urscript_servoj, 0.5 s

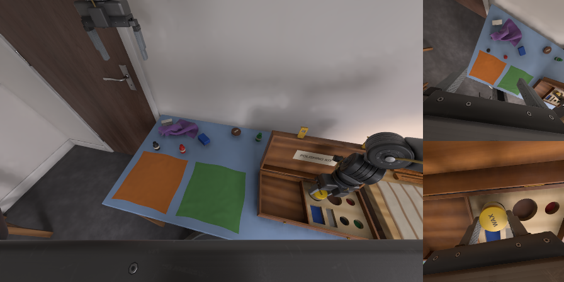R joints 97 75 -126 127 -65 -15 144, 323 -451 54, 0 0 -100, -9 -100 0, 56. L joints 137 7 -146 57 -84 62 120, 601 265 469, 0 0 -100, 0 -100 0, 110. Torso joints 735. Base. Head 0 52. Camera 126 -1 645, 62 0 -78, 0 -100 0
servoj([1.6987, 1.3064, -2.1942, 2.2170, -1.1398, -0.2617, 2.5046]) # right
rq_move(126) # right
servoj([2.3829, 0.1199, -2.5400, 1.0029, -1.4649, 1.0892, 2.0869]) # left
rq_move(0) # left
set_torso([0.735])
set_base([0.000, 0.000, 0.0000])
set_head([-0.0015, 0.9013])

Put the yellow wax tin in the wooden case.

servoj([1.6838, 1.2994, -2.1962, 2.2108, -1.1257, -0.2712, 2.5023]) # right
rq_move(137) # right
set_base([0.000, 0.000, 0.0002])
set_head([-0.0001, 0.9010])
